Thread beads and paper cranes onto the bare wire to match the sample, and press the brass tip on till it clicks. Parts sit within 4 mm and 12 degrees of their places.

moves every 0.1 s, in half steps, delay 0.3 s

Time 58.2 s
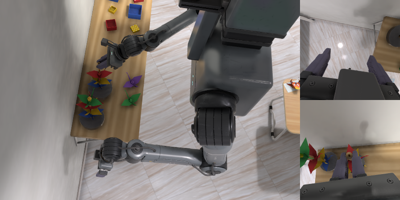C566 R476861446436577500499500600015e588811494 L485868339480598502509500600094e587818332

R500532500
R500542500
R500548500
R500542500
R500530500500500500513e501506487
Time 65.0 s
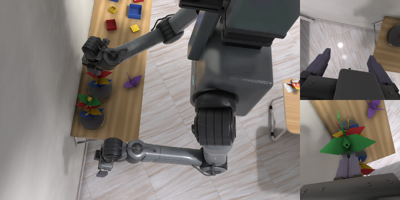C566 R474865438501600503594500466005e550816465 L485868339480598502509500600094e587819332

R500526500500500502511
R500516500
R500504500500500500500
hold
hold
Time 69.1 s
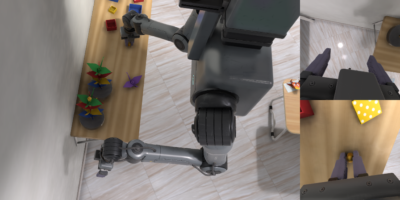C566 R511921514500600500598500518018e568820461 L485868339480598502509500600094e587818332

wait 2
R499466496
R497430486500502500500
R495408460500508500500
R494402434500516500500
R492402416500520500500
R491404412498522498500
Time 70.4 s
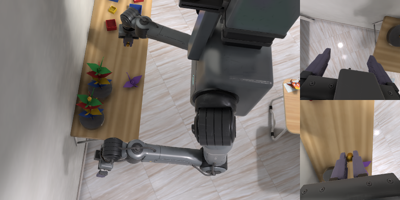C566 R508881487499600501600501495018e591820451 L485868339480598502509500600094e587818332

R457424405498524498500
R434448412498520498500
R411474421498516500500
R398496426500514500500
R401508430500510500500
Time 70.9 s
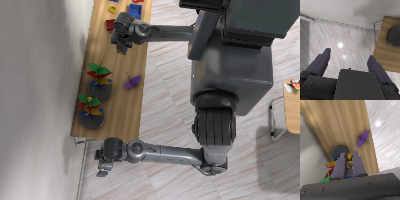C566 R498860462500600500596500474018e585820468 L485868339480598502509500600094e587818332

R426508441
R456504450
R483502471500502500500
hold
hold
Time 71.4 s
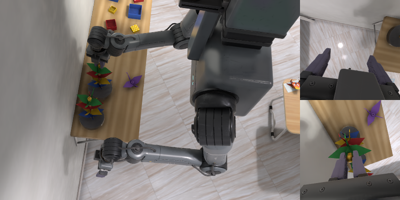C566 R476861444500600500594500467018e562819462 L485868339479598502509500600094e587818332

hold
R503504514
R507508523
R508512519
R503512505
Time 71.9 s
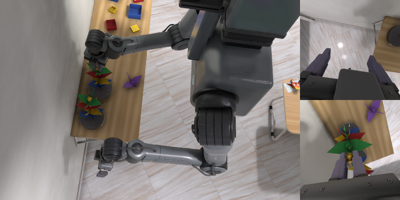C566 R476861444500600500594500466018e561819461 L485868339480598502509500600094e587818332

R500512500
R500510500
R502512502
R504514501
R506518501
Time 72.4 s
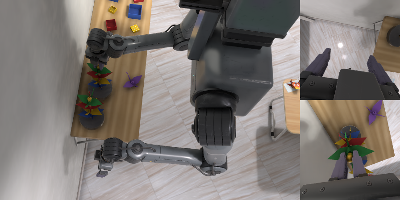C566 R477864446500600500594500466018e563820461 L485868339480598502509500600094e587818332

R506520501
R509522502500500500500
R509526502
hold
hold
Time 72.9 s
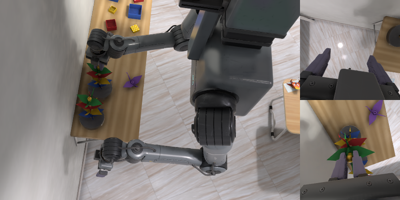C566 R477865446499600499594500466018e565820460 L485868339479598502509500600094e587818332

R509518502
hold
hold
R504510501
R500502500502500498514
R498500500
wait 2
R502494500
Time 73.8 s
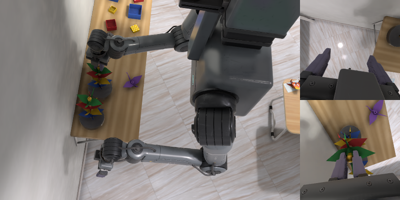C566 R477866446500600500594500466018e564820460 L485868339480598502509500600094e587819332

R506466501
R516440507500500502528e501498534
R545444519500500508500e541500546
R578464530501500514500
R597476532501500516500
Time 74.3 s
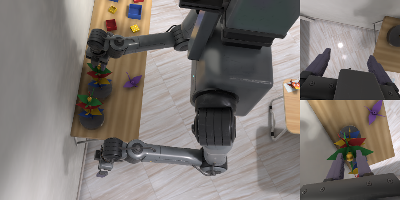C566 R478861446500600500594500466039e564820464 L485868339480598502509500600094e587819332

R595478532501500516500
R578482528501500512500
R558488522500500510500
R531494512
hold
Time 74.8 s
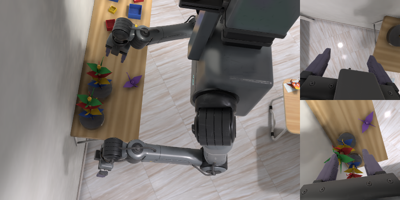C566 R499851454486599501593513466060e592817476 L485868339480598502509500600094e587819332

hold
hold
hold
hold
hold
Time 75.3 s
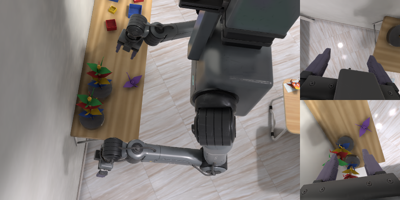C566 R505850457483598501592517466060e598816476 L485868339480598502509500600094e587818332

hold
hold
hold
hold
hold
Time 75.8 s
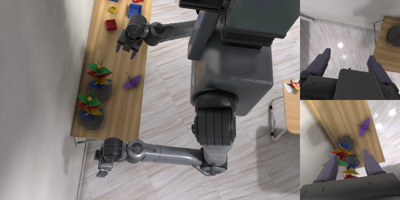C566 R505850457483598501593517466060e598816476 L485868339480598502509500600094e587818332

hold
hold
hold
hold
hold
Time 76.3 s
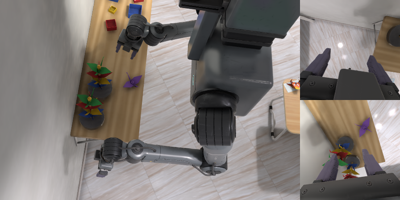C566 R505850457483599501593517466060e598816476 L485868339480598502509500600094e587818332

done
